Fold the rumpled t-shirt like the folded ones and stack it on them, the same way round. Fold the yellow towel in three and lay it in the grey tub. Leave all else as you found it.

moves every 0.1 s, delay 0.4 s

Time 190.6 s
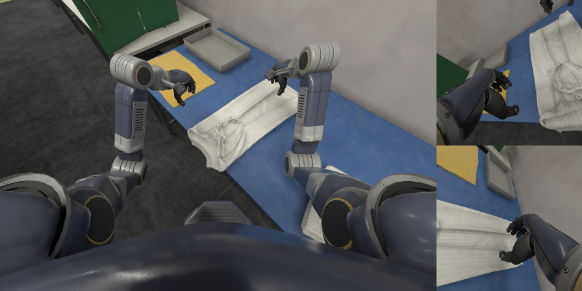C562 R560601368515598514480489597050t515514625i521579626m504580625r487580621l472582609e569612288 L471601353507599512455514412050t515485624i521421625m504421625r487420622l472419609e429614283 E500562

B506508484
R499500500 B511514474
B515520464
B519525454
B522528446
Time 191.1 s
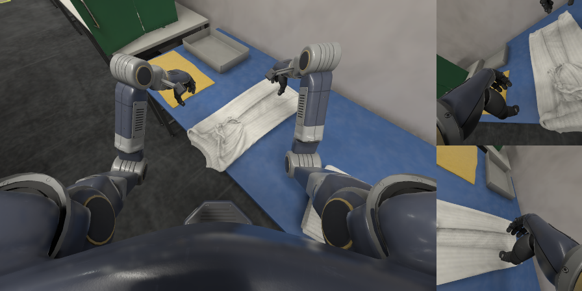C562 R559601369515598514480489597050t515514625i521579626m504580625r487580621l472582609e569612289 L470601354507599513455514412050t515485624i521421625m504421625r487420622l472419609e429614283 E500562

B525531440
B527535434
B529537428
B531538425
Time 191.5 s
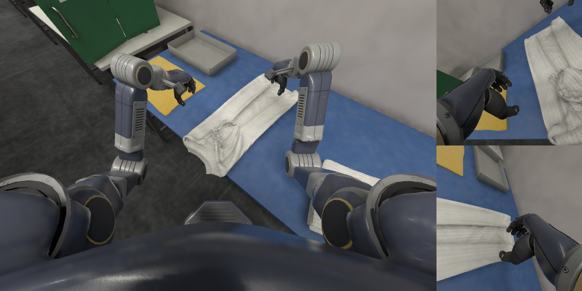C562 R560601369515598514480489597050t515514625i521579626m504580625r487580621l472582609e569612289 L471601354507599512455514412050t515485624i521421625m504421625r487420622l472419609e429614283 E500562

L500500499 B533539423
B533540422
B532539424
B530538427
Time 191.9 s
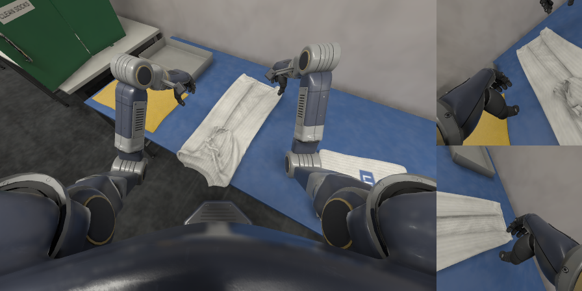C562 R560601369515598514480489597050t515514625i521579626m504580625r487580621l473582609e570612289 L471601354507599513455514412050t515485624i521421625m504421625r487420622l472419609e430614280 E500562

B529536430
B527534435
B524530441
B520526449
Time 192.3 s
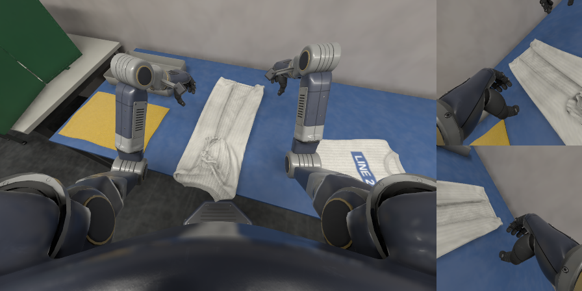C562 R560601368515598514480489597050t515514625i521579626m504580625r487580621l472582609e570612288 L471602353507599512455514412050t515485624i521421625m504421625r487420622l472419609e430614280 E500562

B517522458
B513518467
B509512477
B505507488
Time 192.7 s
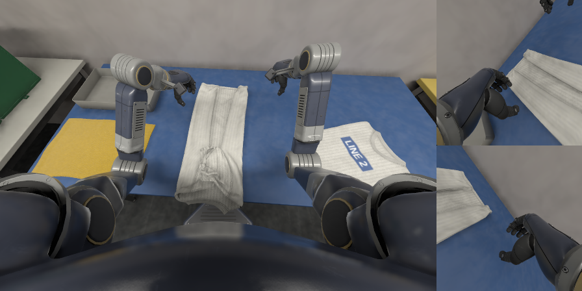C562 R560601368515598514480490597050t515514625i521579626m504580625r487580621l472582609e570612288 L471602353507599512455514412050t515485624i521421625m504421625r487420622l472419609e430614281 E500562

hold
hold
hold
hold
